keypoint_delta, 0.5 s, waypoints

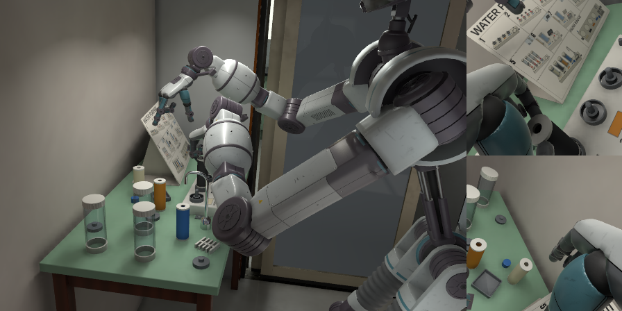R -200 389 1410, 0 100 0, -84 0 -54, 84, tips 21 -13 152, 21 129 153, 9 54 92. L -83 520 1313, -1 100 1, 76 1 -65, 18, tips 25 -32 133, 26 -84 135, 9 -56 78. Base. Camera 663, 2 34 94, 100 -6 0

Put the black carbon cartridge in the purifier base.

R483519488481500478519500523t500522501i500483502m500500500 L500500500503500497497500503t500502500i500498500m500500500 B500500500
